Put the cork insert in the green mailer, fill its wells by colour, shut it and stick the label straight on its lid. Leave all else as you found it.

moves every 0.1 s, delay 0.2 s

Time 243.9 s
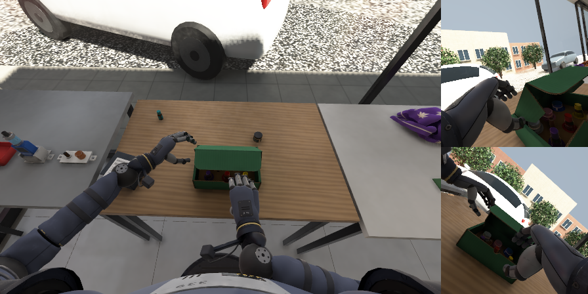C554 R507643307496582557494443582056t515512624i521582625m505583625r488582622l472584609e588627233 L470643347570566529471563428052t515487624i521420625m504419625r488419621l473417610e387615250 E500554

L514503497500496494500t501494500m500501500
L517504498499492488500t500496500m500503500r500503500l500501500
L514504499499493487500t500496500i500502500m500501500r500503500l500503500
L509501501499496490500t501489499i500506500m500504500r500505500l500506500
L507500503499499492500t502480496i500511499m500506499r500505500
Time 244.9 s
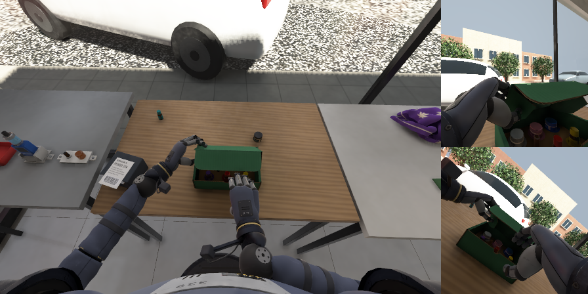C554 R507643307496582557494443582056t515512624i521582625m505583625r488582622l472584609e588627234 L482644347582547533494565425022t516467622i521432624m504428625r488429622l472427610e408628242 E500554

L504501504500502495500t500491497i500507498m500505499r500504500l500504500e510504505
L504501504500502496500t500491497i500507498m500505499r500504500l500504500
L504500503500502497500t500492498i499507499m500504500r500503500l500503500
L503499503t499493498i499507498r500503500l500503500
L503499502501500500500t499492498i499508498m500503500r500503500l500503500
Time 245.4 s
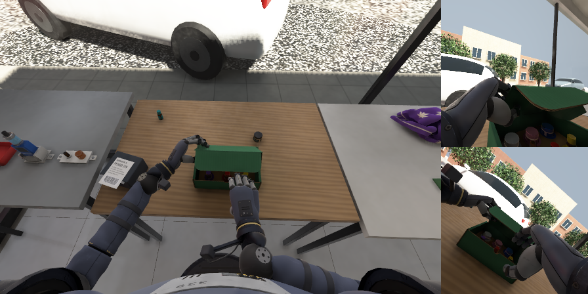C554 R507642307496582557494443582056t515512624i521582625m505583625r488582622l472584609e588627234 L484644349587539530496565424006t517459620i521440623m504436623r488436622l472434610e413630244 E500554

R500499500t500503500i500497500m499496500r500497500l500497500 L503499501t499498500i500505499m500501500r500503500
R501491501t500507500m500498500 L502499501502500500500t499501501i500504499r500503500l500502500
R501482504499500500500t500503500i500497500m500497500e498501508 L502499501502500500500t500498500i500505499m500501500r500503499
R502474513494502500500t500507500i500496500m500498500e489505517 L502499501502500500500t500494498i500506498r500503499
R501471523489504500500t500499500i500499500e477509526 L501500500502500500500t501491497m500502500
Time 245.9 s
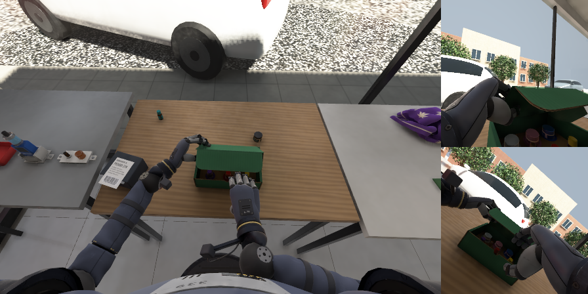C554 R508640307495582557494443582049t515516624i521579625m504580625r488579622l472581609e588627234 L485643349587538530496567426006t515461622i520441624m504439624r487440622l472438610e415631245 E500554

R495476531486505500500e463511535 L500500500502500500500t501490497i500507498m500503500l500502500
R489482535485505499500e454509541 L500500499502500500500
R488483534485505499500i500501500e451504543 L500501499502500500500i500508498l500502500
R490483530486505500500e456499540 L500501499t501490497i500509497m500503499l500502500
R493493523490503500500 L500501499501500500500i500510497
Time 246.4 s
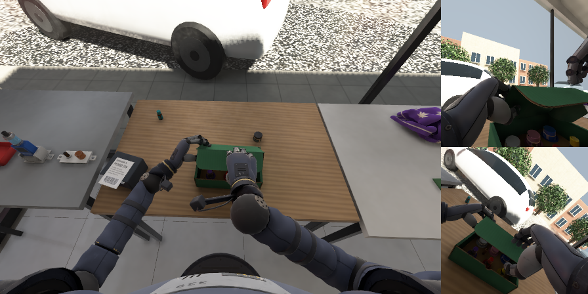C554 R506629320499592539500461592047t515516624i521578625m504578625r488579622l472581609e573631250 L485643349587537532496570428004t515460622i520441624m504441624r487441621l472440610e417631245 E500554

R497503516495502500500 L500501499502500500500t500489496
R500505508 Lm500504499l500502499
R500502502500500500500 L501500499
hold
hold
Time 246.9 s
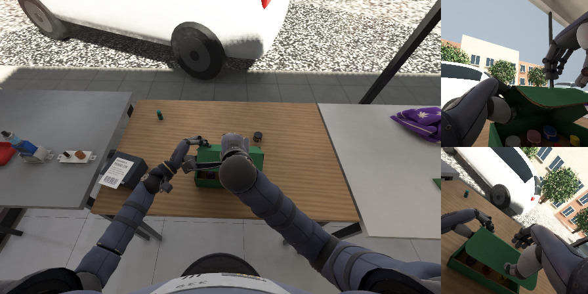C554 R503626330501597524505476597048t515515624i521578625m504578625r488579622l472581609e560630262 L485644349587536533496571430003t515460622i521442625m504441624r487441621l472442609e419632244 E500554

hold
R501500499
R501501499
R502505501501501500500 Lt500488496i499510497m501504498r500502499l501501500
R503509503502502500500
R504511503503502500500
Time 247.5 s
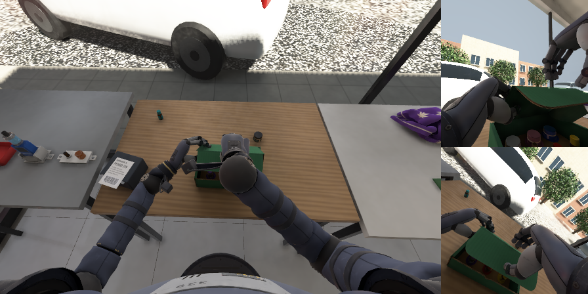C554 R503626330501597524505476597048t515515624i521578625m504578625r488579622l472581609e560630262 L485644349587536532496571430003t515460622i521442625m504442625r487441621l472442609e419632244 E500554

R504511502504502499500
R503509502508501499500 Li500510496m500505498
R501507501511500500500
R500509502512500500500 Lt500487495
R500511505512500499500
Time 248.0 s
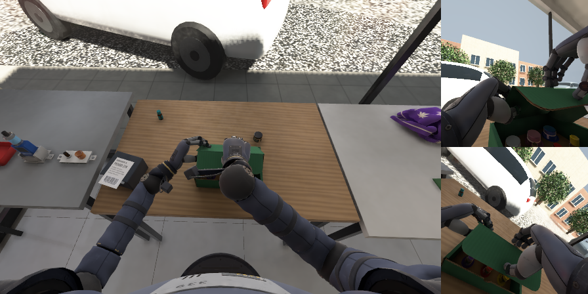C554 R505631332503595532507468595048t515515624i521578625m504578625r488579622l472581609e564631258 L485644349587536532496571430003t515460623i520443625m504442624r487442621l472442609e419632244 E500554

R501512509508500499500
R501513511t501501501
R501512512499500501500e503498506
R501510512496500501500 Lt501484494i500511496m500506497
R501508511492500500500 Lt502481493i500512496
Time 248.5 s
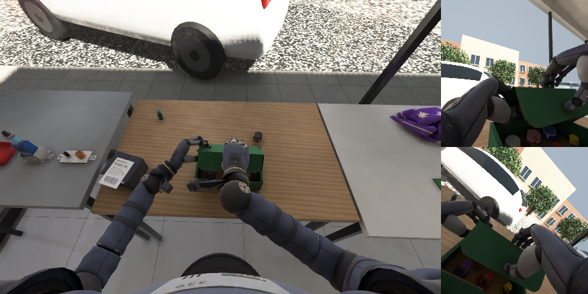C554 R505637336504588546507453588049t515514624i521578625m504578625r488579622l472581609e569631254 L485644349587536532496571430003t515461623i521443625m504442624r487442621l472442609e419632244 E500554

R501506510489500500500t501501500 L500499500t502478491i499512495m500507497
R501504508490500501500t501502500
R501503507492500501500 Lt502483493i499510496m500506497
R500504504492500501500t501503500 L498500498500503501500t501494498i500504499m500502499r500501500
R499503502493500500500 L497502497500505503500t500501500i501500500m500499500r500499500l500499500
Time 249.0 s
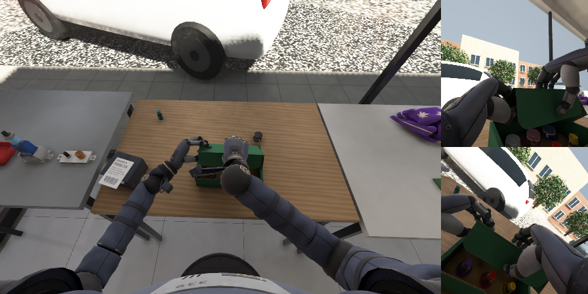C554 R505641340502594534507466594050t515513625i521578625m504578625r488579622l472581609e567630259 L486644349587536532496571430002t514461623i521444625m504443624r487442621l472442609e419632244 E500554

R500503500t502504499 L496504497t500502500i501498500m500498500r500497500l500497500
R500503498501500500500 L496505496500500502500t501500500i501501500m501500500r500499500l500499500
R500503497504500500500t501505499i500498500m500499500r500494500l500494500 L496505496500499502500t500500499i500500499m501500500r500499500l500498500
R500503497505500500500t501509500i500496500m500497500 L495506497500498502500t500502499i500499499m500498499r500497500l500496500
R500504497505500500500 L492507498500497502500t501513500i500489499m500491499r500488500l499487500
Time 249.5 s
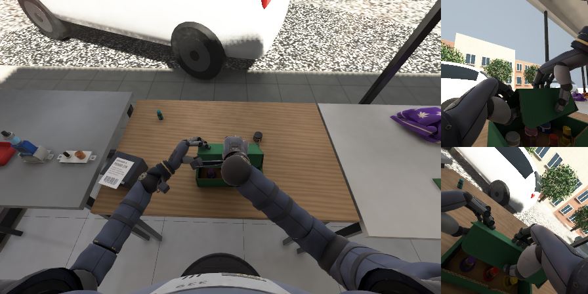C554 R505643341502597524508476597052t514512624i521579625m504579625r488579622l472581609e565630261 L484645348587539529491571431010t514464624i522440626m504439625r487439621l472441609e416631245 E500554

R500505496506500500500r500499499l500498500 L489507499500496503500t501515500i499487499m500489499r500488500l500488500
R499505495506501499500t500508499r500498499 L488506499500497504500t501514500m500488500l500491500
R499505495506501499500t500505499r500498499 L489504500501497503500t500507500i499497500m500496501r500498500l501496500
R500506495506500500500t500503500i500499500m500499500r500499500 L489503500501496503500t500499501i500501501m500501501r500501500
R500506495506500500500e508500493 L490504499500495505500i500502501
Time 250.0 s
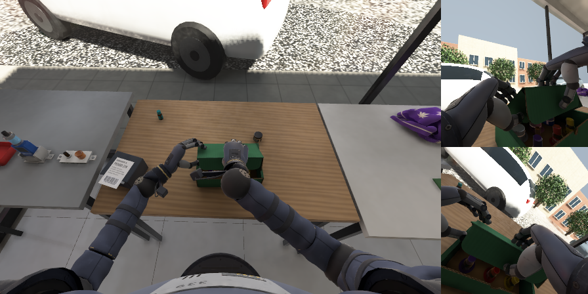C554 R505644340502594534507466594049t515514625i521577625m504578626r488577622l472575609e567631256 L481648347584542533491571430033t515477624i521429625m504430624r487428621l472429609e415631242 E500554

R500506495506500500500t500503500r500500499 L490505499500495505500t500496500
R499506495507500500500t500503500i500500499r500500499 L489504500501496505500
R499509494507500500500 L486501501500499506500e483494501
R499511493505500499500t500502500i500499500r500501501 L483498502498504507500t500496500i500505500m500505500r500504500l500504500
R499510493t500501500i500500501m500499500r500500501 L484495500497508509500t500489500i500512500m500512500r500512500l500512500
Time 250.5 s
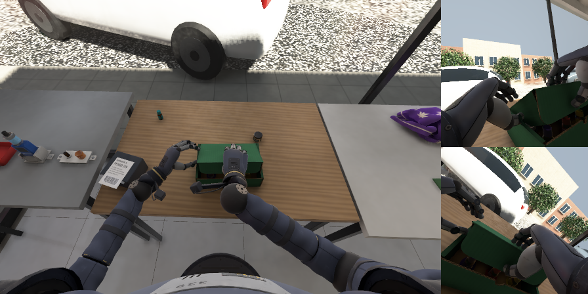C554 R505648337503589546507454589052t514512625i521578625m504579626r487577621l472575609e570631252 L474651347577549541491572431034t515478624i521429626m504429625r487428621l473426609e413631238 E500554

R499508494499500500500t500499500i500501501m500501500r500501500l500502500 L489494498497510512500t500489500i500512500m500512500
R500505496495500501500i500501500 L495494496496511514500t500491500i500506500m500506500r500505500l500505500
R500502498492500501500t501499500i500501500m500501500r500502499l500503500 L499494495496511515500t500497500i500503500m500503500r500504500l500503500
R500501498491500501500i500502500m500502500r500503500l500503500 L501495495496511515500i500503499m500502499
R500500498492500501500t500497500i500505500m500504500r500507500l500506500 L502495494496511514500t500495498i500505498m500503499
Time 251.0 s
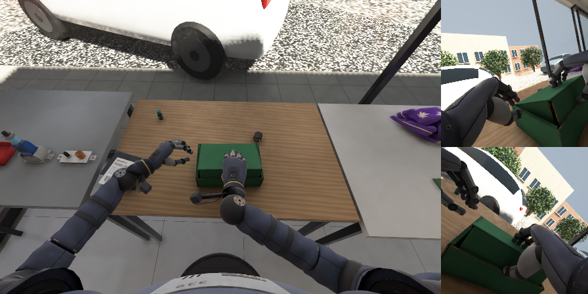C554 R505652334504587548507451587057t514509625i521581626m504582626r487579622l472576609e571632248 L467650346572563529470565430013t515468624i521440626m504440626r487438621l473437609e393620247 E500554

R500501497493500500500t500498500i500505500m500504499l500510500 L503494494496511514500t500499500i500501500m500501500
R500501497493500500500t501497500i500506499m500505499r500506500l501509500 L504494494496512514500e483468530
R500501496494500500500i500505499r500504500 L503495494496512514500i500498501m500499500e489472528
R500502493495500500500t501496499i500506499m500503499r500505500l501504499 L503495494496511515500e495479524
R500503491496500501500t500497500l500504499 L504495494496511515500
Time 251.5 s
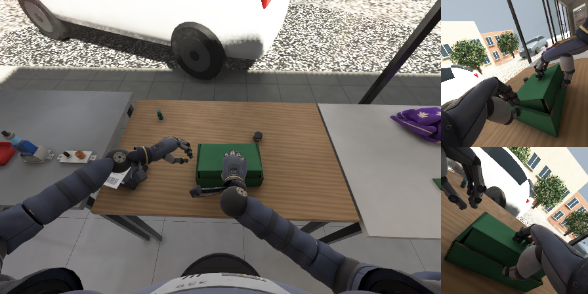C554 R505653332502594534507466594067t514507625i521588626m504589625r487586621l472588609e569632250 L467647342553584509437546437007t515464624i521443625m504442625r487441622l472439609e379602263 E500554

R499503491496500501500t500495500i500504500m500502500r500505500l499505498 L505495494496511514500
R499503489496500500500t500497500r500503500 L506496495496511514500
R499502487497500500500t500496500i500501501m500501500r500504500l499505498 L506497496496511515500
R499502486498500500500t500498500i500499501 L507498496496511515500
R500502487498500500500m501498500 L510498495496511514500
